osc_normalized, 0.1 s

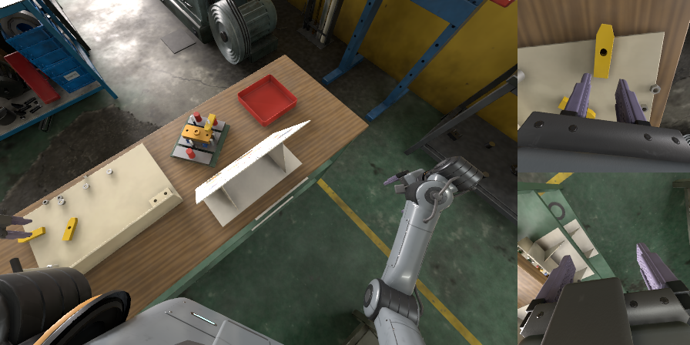R 542 -360 126, 0 0 -100, -74 -67 0, 94. L -26 801 72, 0 -1 -100, 71 71 0, 38. Base. Camera 212 20 776, 34 13 -93, 37 -93 0

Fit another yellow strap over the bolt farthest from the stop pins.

[0.000, 0.000, 0.000, 0.000, 0.000, 0.000, -1.00, -0.050, 0.036, -0.006, -0.004, -0.001, 0.026, 0.20, 0.000, 0.000, 0.000]
